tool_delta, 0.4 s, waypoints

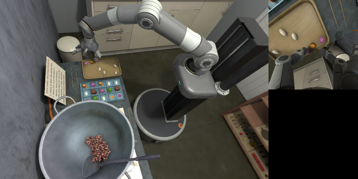R -166 886 746, -1 100 0, -96 -1 28, 39, tips 0 -32 176, 30 125 157, 0 30 178, -30 125 157. Base. Camera 950, 16 86 49, 98 -18 0

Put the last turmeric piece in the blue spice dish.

R499498530500500500486t500508500i500500500m500492500r500500500
